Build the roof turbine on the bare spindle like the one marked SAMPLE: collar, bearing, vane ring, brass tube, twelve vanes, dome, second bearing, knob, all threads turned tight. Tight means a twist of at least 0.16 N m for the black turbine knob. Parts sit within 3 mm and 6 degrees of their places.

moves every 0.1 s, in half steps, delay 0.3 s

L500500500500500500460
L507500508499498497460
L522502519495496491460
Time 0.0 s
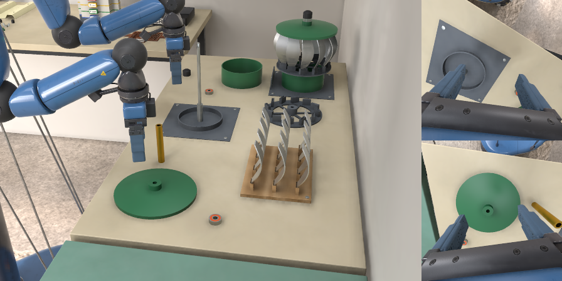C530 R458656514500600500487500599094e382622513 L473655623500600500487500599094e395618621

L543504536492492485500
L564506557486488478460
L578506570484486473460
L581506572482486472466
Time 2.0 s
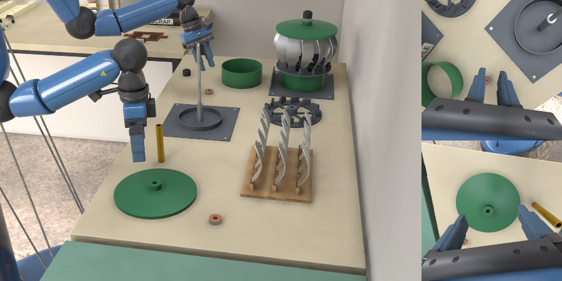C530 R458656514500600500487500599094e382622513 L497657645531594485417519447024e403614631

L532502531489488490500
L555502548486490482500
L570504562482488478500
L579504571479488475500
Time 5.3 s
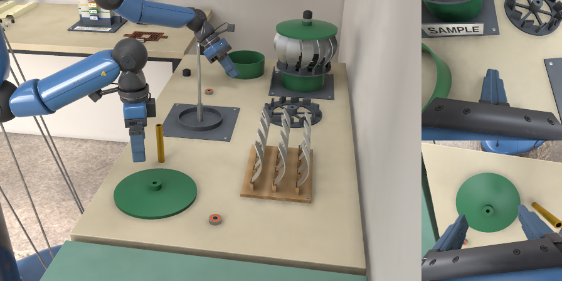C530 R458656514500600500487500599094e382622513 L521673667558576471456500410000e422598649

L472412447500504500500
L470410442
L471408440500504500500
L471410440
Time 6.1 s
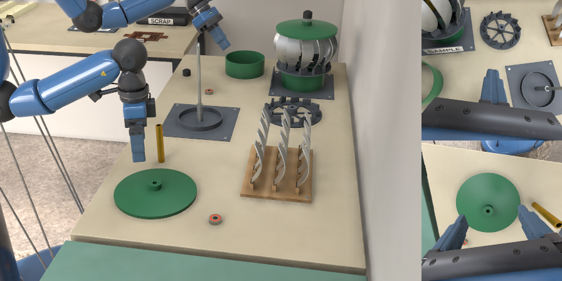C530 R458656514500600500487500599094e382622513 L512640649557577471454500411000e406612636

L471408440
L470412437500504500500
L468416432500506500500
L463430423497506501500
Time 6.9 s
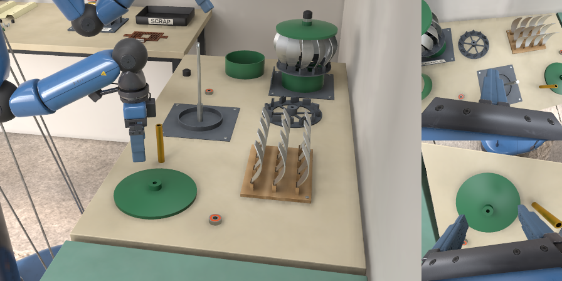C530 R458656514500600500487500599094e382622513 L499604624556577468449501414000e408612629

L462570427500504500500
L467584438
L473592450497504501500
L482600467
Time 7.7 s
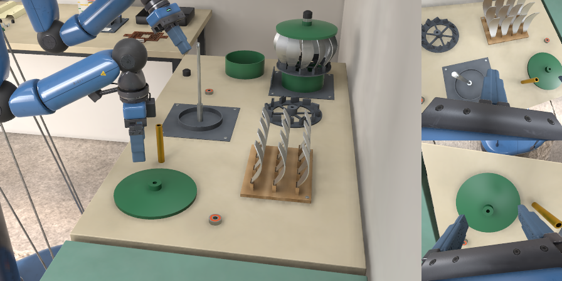C530 R458656514500600500487500599094e382622513 L484626591553576464444499417000e383621618

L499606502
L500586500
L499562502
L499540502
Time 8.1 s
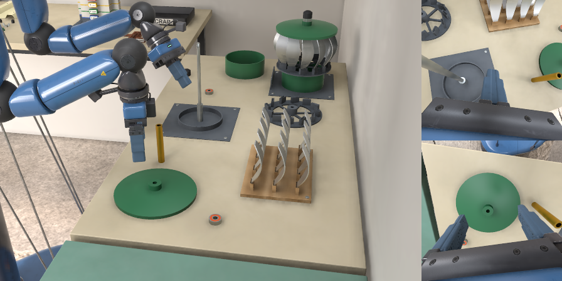C530 R458656514500600500487500599094e382622513 L483651590553577464444500417000e374622619

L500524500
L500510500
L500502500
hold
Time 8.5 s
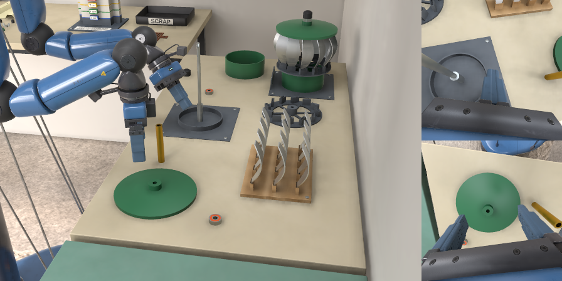C530 R458656514500600500487500599094e382622513 L483665590553577464444500417000e372622619

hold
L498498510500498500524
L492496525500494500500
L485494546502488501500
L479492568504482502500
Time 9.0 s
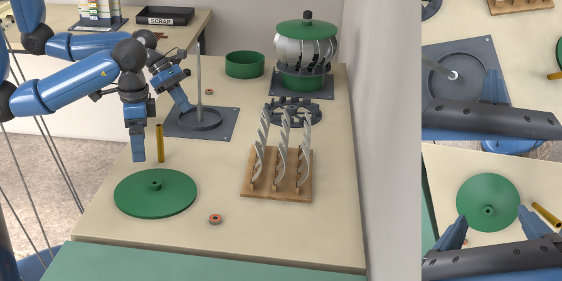C530 R458656514500600500487500599094e382622513 L483668590553577464444500417000e372622619

L472492588503478504500
L469492603503474504500
L473490609502472501500
L476488612503470499500
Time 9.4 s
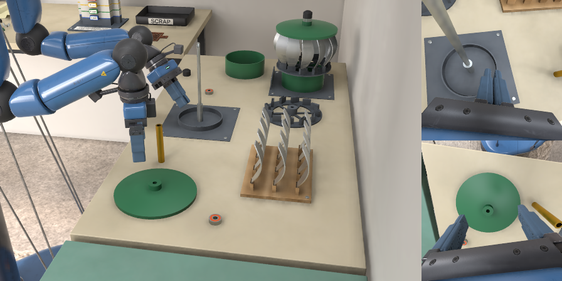C530 R458656514500600500487500599094e382622513 L480667599556577470452501413013e367622620

L484490614504470500500
L493490614504470500500
L499488615503470499500
L505488615501470498500
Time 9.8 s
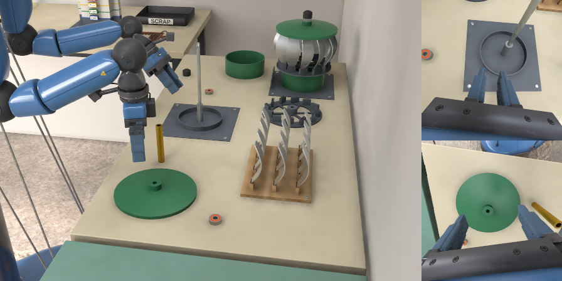C530 R458656514500600500487500599094e382622513 L473664623560578483471501404024e359622619

L514488615502470496500
L521488614504470495500
L526488614504470495500
L530488609503472495500
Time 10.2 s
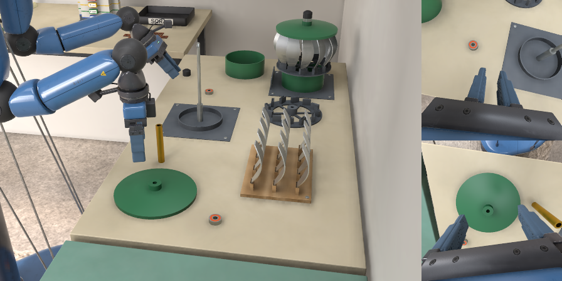C530 R458656514500600500487500599094e382622513 L472662645562578496490502401024e362622618

L530488596503476495500
L526490581502480496500
L518492555502486496500
L509494533501490498500
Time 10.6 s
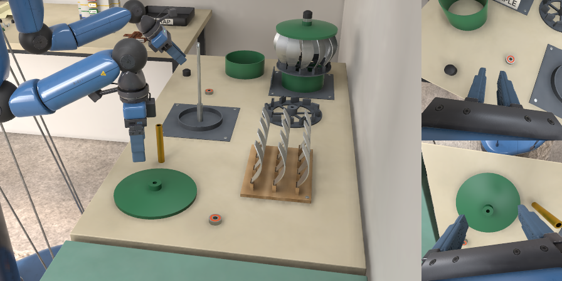C530 R458656514500600500487500599094e382622513 L476660670564576511512504401024e371622623

L502496514
hold
L500500500
hold
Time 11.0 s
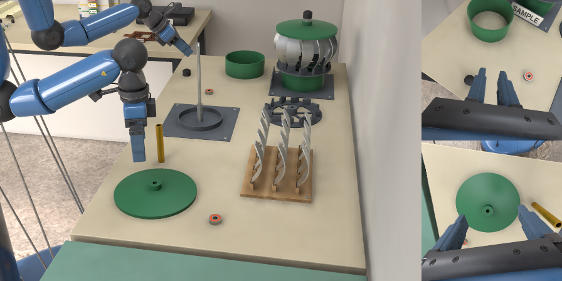C530 R458656514500600500487500599094e382622513 L480658686564574520526504403024e378621628

hold
B504501498
B511502496
B519503493
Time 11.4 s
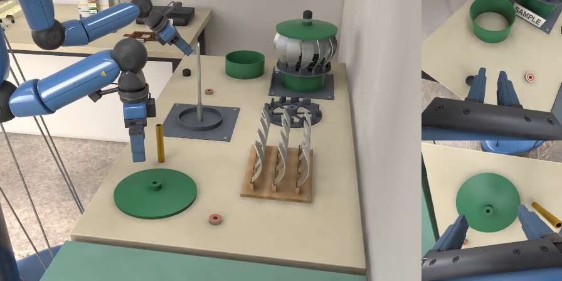C530 R458656514500600500487500599094e382622513 L480658686564574521526504404024e378621628

L506504501500500500500 B525503490
B530504488
B533505487
B534505487
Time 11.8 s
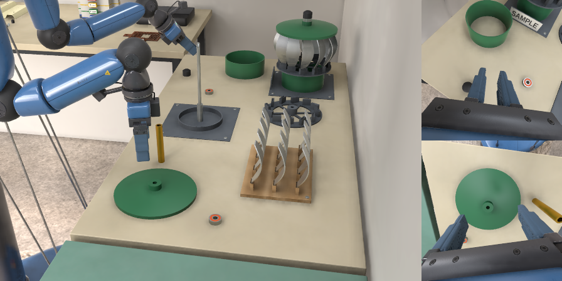C530 R461655514501600500489500599094e385622514 L487657686565573520525504403024e383621629

B533504487
B531504488
B527504489
B521503491
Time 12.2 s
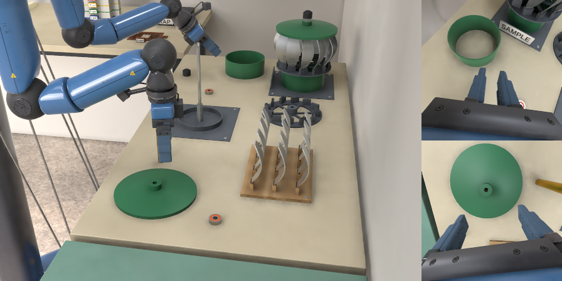C530 R475656514500600500493500600094e397622516 L507658684565574517521504402024e399621631

B515502493
L496496500 B508501497
hold
hold
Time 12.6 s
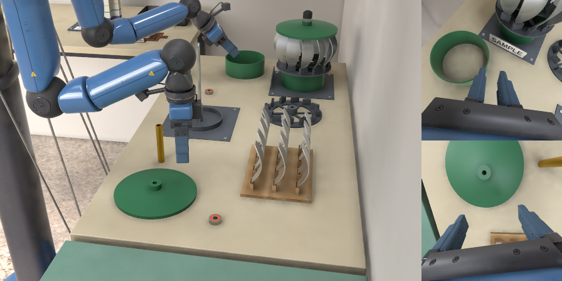C530 R484656513500600500496500600094e407622518 L522658682566574515518504402024e413621633

hold
hold
hold
hold
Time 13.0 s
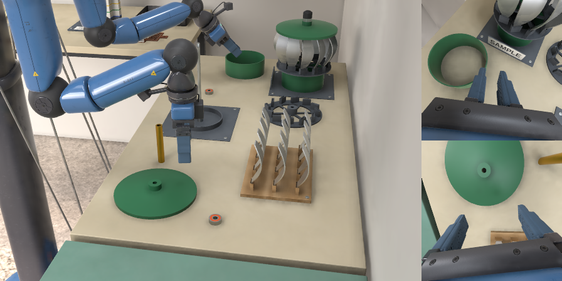C530 R485656513500600500496500600094e409622518 L523658682566574515518504402024e415621633

L502502519501496498500
L502500543500490496500
L503500574501482494500
L504500599502476492500
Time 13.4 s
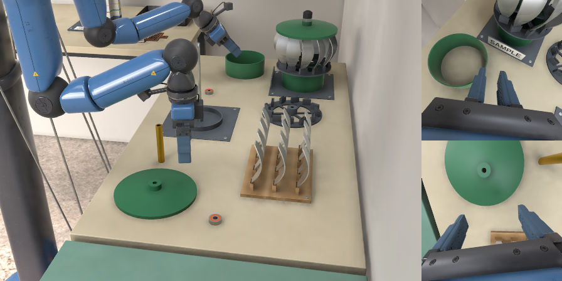C530 R485656513500600500496500600094e409622518 L523658683566573515518504402024e415621633

L507502612500472491500
L509506613500472491500
L508512605501474489500
L506518591501476489500
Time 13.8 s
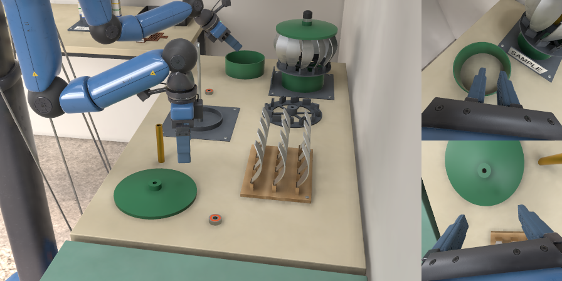C530 R485656513500600500496500600094e409622518 L524658697567570524530504405024e419620637

L502520556501486494500
L500520520
L499512502
L499504497
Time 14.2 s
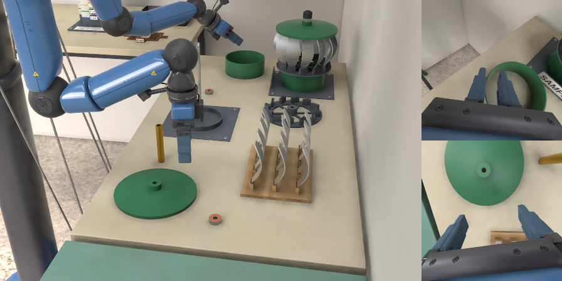C530 R485656513500600500496500600094e409622518 L525661721566565537548500412024e426617646

hold
hold
L501510498
L500522496501498498500
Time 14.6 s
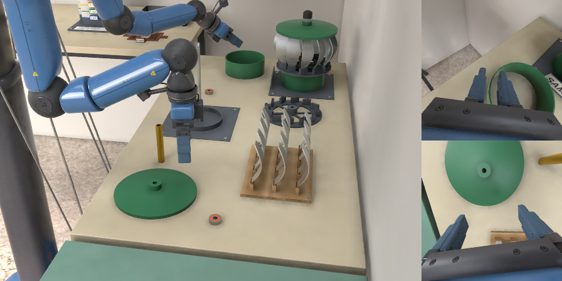C530 R485656513500600500496500600094e409622518 L525664723566565538550500413024e427617647

L499534497
L499540497
L500534500
L500524500
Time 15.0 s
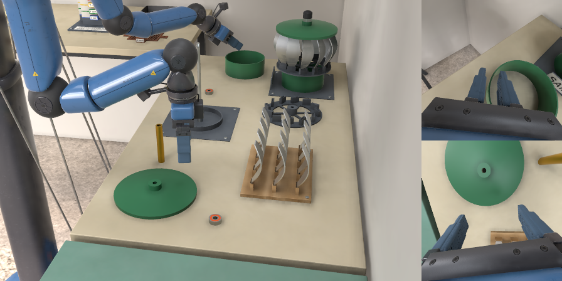C530 R485656513500600500496500600094e409622518 L525666723566564539550500414024e427617647

L499512502
hold
hold
L499498497500500500476
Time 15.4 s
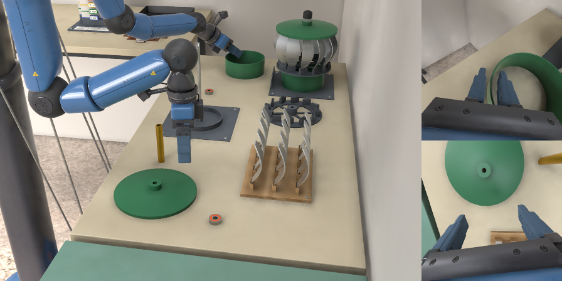C530 R485656513500600500496500600094e409622518 L525674723566564539551500414024e428616648

hold
L500500500
hold
hold
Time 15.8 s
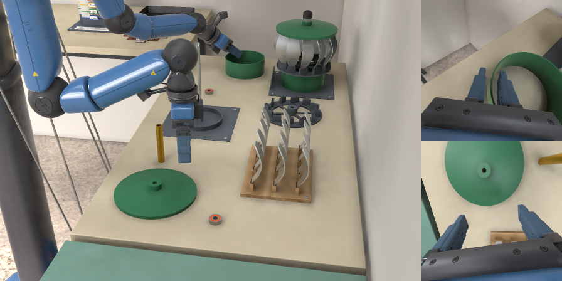C530 R485656513500600500496500600094e409622518 L525674723566564539551500414024e428616648

hold
L500498500
L500488500
L500474496500502500500
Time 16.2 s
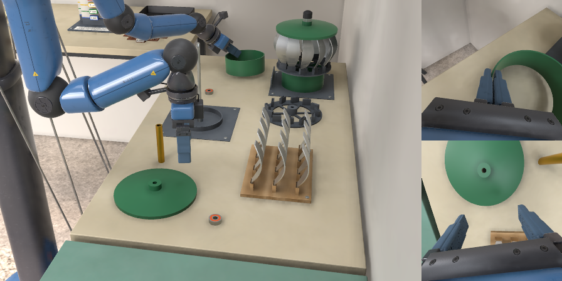C530 R485656513500600500496500600094e409622518 L525674723566564539551500414007e428616648

L496454480499506502500
L493436459498512504500
L489424439497520505500
L486422422497524505500
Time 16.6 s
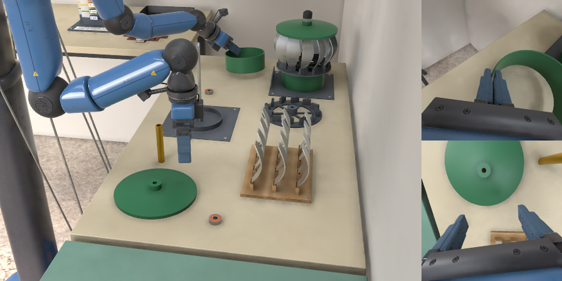C530 R485656513500600500496500600094e409622518 L525672722566564539550501413007e428616647

L484424417499526506500
L487424416499528506500
L487422416497528505500
L487424416497528505500
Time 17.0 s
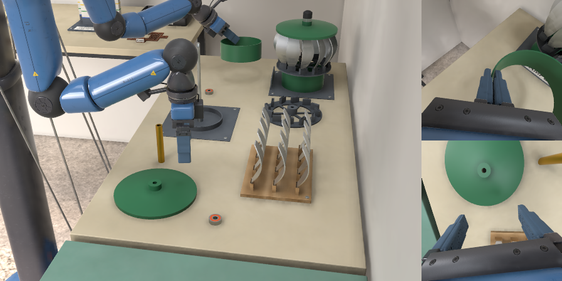C530 R485656513500600500496500600094e409622518 L522654708568568527536501407007e422619641

L485424415496528503500
L485422415496528503500
L485422415499528502500
L484422417499528502500
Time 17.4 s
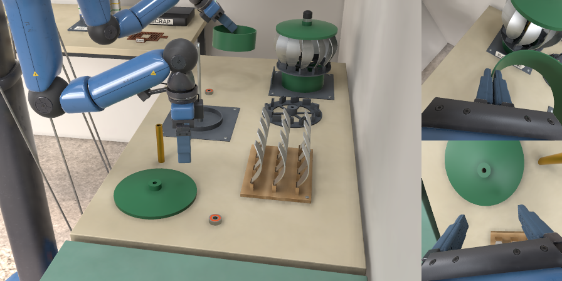C530 R485656513500600500496500600094e409622518 L519637689569571513516502401007e418621637

L485422415497530501500
L487422416496530500500
L485424415496530500500
L484426413496530498500
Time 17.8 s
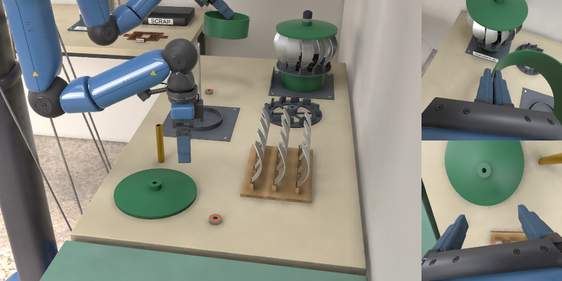C530 R485656513500600500496500600094e409622518 L516620671569572498495501400007e418621635

L482436407497534496500
L482452403497538496500
L482480398495538496500
L480512398495536496500
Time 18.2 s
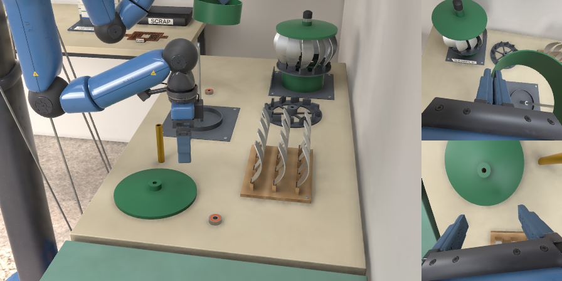C530 R485656513500600500496500600094e409622518 L513604652568571481473500404007e423620637

L481548409496532494500
L482574425494528493500
L486592440494526493500
L488600455496522494500
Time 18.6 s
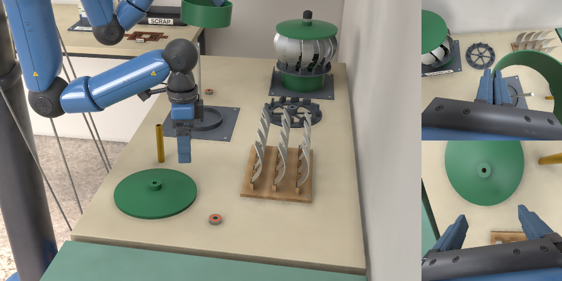C530 R485656513500600500496500600094e409622518 L509602633563569464451500413007e422620634

L493606472497512496500
L498612486498504499500
L499614493
L498612499
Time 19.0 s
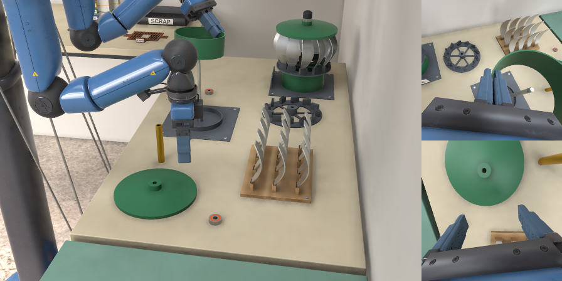C530 R485656513500600500496500600094e409622518 L506624618557565450434501425007e407622627

L497612501
L499606502
L499584502
L499560502
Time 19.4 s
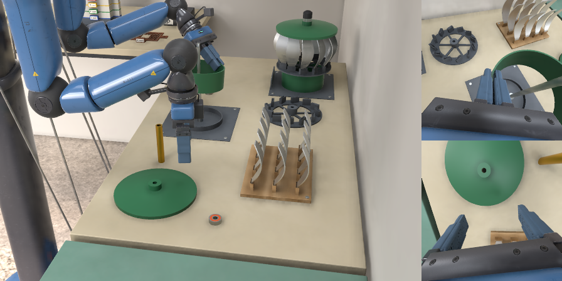C530 R485656513500600500496500600094e409622518 L506646617557564449433500426007e397622624

L500538500
L500522500
L498510499
hold
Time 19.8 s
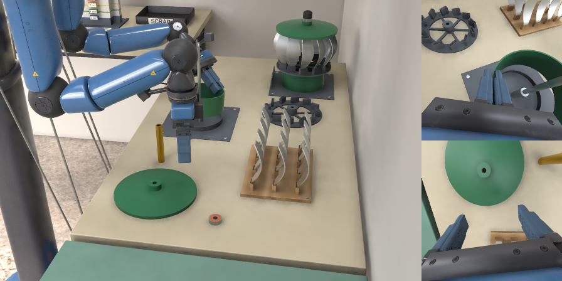C530 R485656513500600500496500600094e409622518 L506666617557564449433500426007e396622624

hold
hold
hold
hold
hold
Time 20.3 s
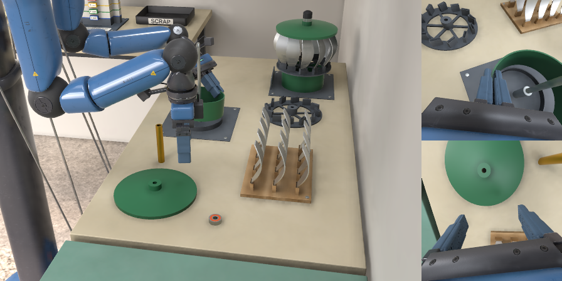C530 R485656513500600500496500600094e409622518 L506668617557564449433500426007e396622624

hold
L498498499504500495500
L496500498509500491500
L496502498511500492500
L498502499511500492500
L499502497
L499506497
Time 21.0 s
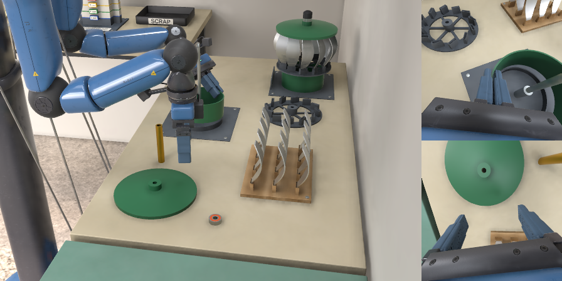C530 R485656513500600500496500600094e409622518 L506668617560564452433507426007e394622623

L500514500500500500500
L500520500
L500520500
L500514500
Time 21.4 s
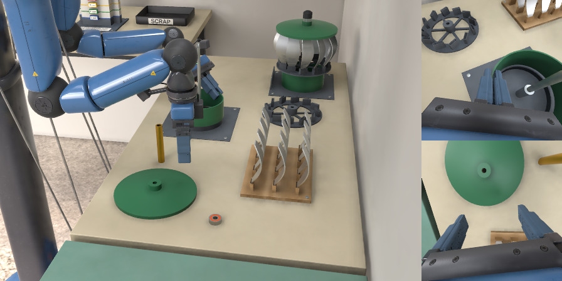C530 R485656513500600500496500600094e409622518 L506669616562564455434511426007e393622623

hold
hold
L499500502
hold
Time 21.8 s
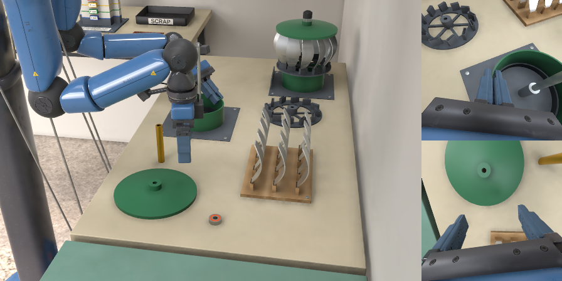C530 R485656513500600500496500600094e409622518 L506673616562564455434512426007e393622623

L500500500500500500517
hold
hold
hold
R500500500500500500460 L497498501
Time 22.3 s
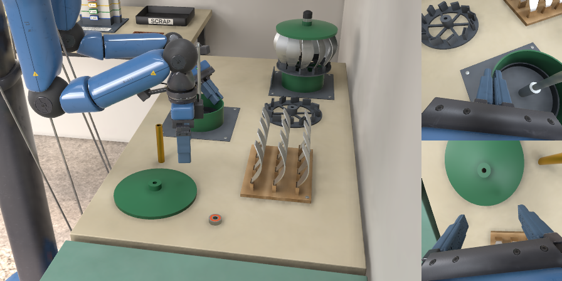C530 R485656513500600500496500600094e409622518 L506674616562564455434512426007e393622623

R502502496504500500460 L494492504
R507506490509500500460 L490484506
R511512481517500501500 L484472515
R517518473526500501460 L484458524
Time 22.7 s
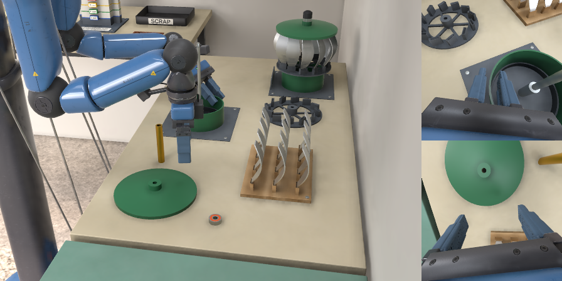C530 R485656513500600500496500600094e409622518 L505673616562564455434512426024e393622623

R523522465532500502468 L511448543499494497500
R525524461535500501500 L542444560499488497500
R523522465532500502500 L561444568497486496500
R523518471528500502500 L568444572498486495500
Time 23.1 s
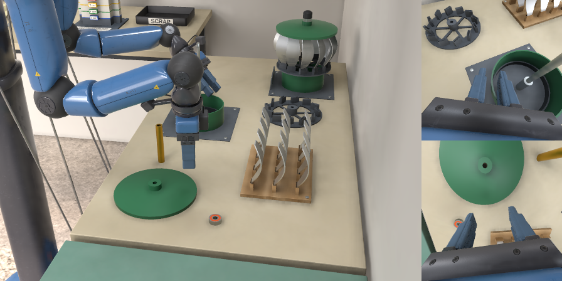C530 R488659508499599516496484599054e413622517 L503666621562564455434512426024e391621622

R517512479520500500500 L570446573498486495500
R506506487510506502500 L569446570497486496500
R500502496503538517500 L563446568497486496500
R500500500500574533500 L557452562498486495500
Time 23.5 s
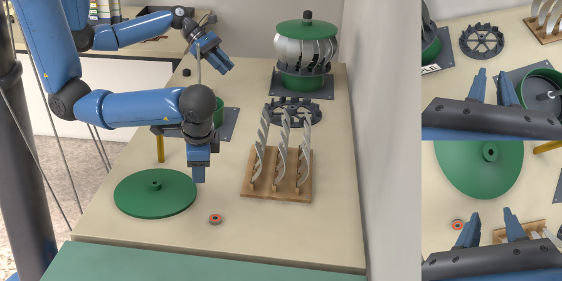C530 R493664501497592539497461592044e422621512 L516653636569561461443513419024e401622625

R500500500498590541500 L542464546498490495500
R500500500497592543500 L527478528499494497500
R500500500497590543500 L512490512
R500498500497590543500
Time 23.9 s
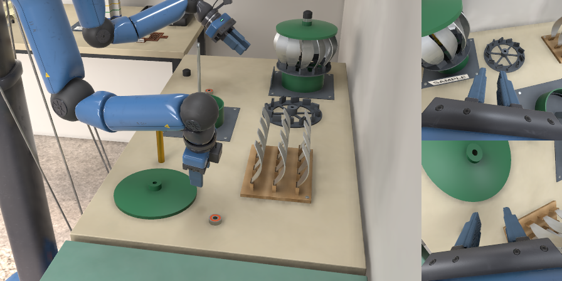C530 R494664500497591542528460587044e424620510 L528644650574558466451513414024e415621632

R498498499498592541500
R499500497499586539500
R503504493506552525500
R510506487511518510500
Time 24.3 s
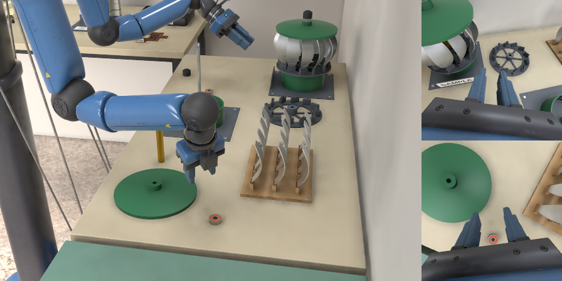C530 R494664500497591542591486538044e425620510 L531641653575558468453513413024e418621634

R516514475521502503500
R522520464532498502500
R526522459538500500500
R527522457538500500500 L501498498
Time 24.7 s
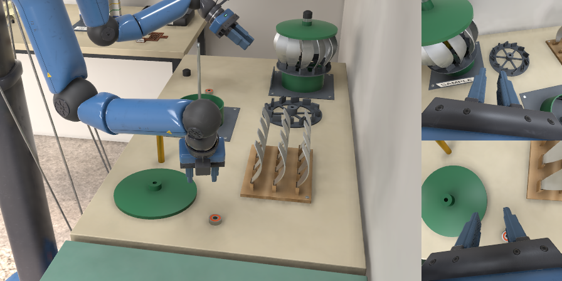C530 R495665498496588548600500507044e427620508 L531641654575557468453513413024e418621634

R522526464530500501500
R517530473523500502500
R509530486515500501500
R500524496
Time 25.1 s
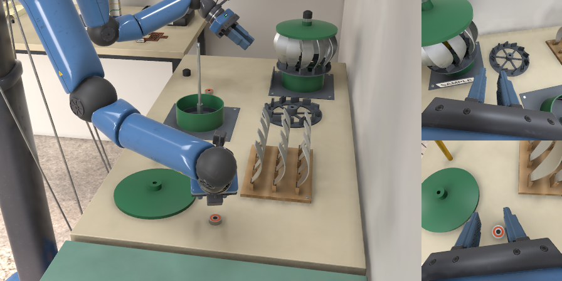C530 R501670490495573568600500507044e439614496 L531641653575558468453513413024e418621634

R498514499
hold
hold
hold
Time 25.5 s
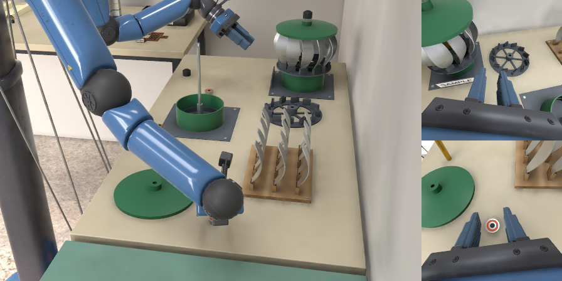C530 R503676486495564577600500507044e449606486 L531641653575558468453513413024e418621634

hold
hold
R497500501
hold
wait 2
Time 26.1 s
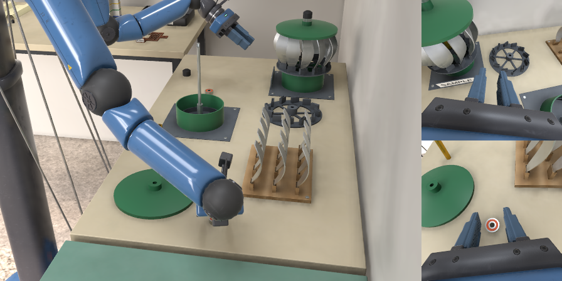C530 R503676486495564577600500507044e449606486 L531641653575558468453513413024e418621634

R498510499
R496522498
R496526498
R498524499
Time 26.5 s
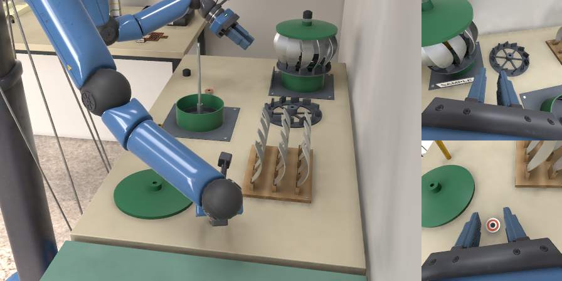C530 R503677486495564576600500507044e449606486 L531641653575557468453513413024e418621634

R500514500
R500504500
hold
R500500500500500500460
